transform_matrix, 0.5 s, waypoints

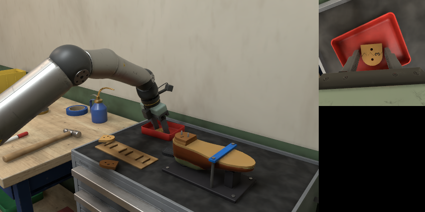R 754 -33 20, 34 -8 -94, -23 -97 0, 58. Base. Camera -36 -702 455, 72 62 -31, 65 -76 0
matrix: 0.913 -0.233 0.335 0.754 -0.218 -0.972 -0.082 -0.033 0.345 0.002 -0.939 0.020; gripper: 0.058
base: 0.000 0.000 0.000

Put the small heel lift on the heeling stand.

matrix: 0.905 -0.275 0.326 0.746 -0.260 -0.961 -0.091 -0.028 0.338 -0.002 -0.941 0.057; gripper: 0.065
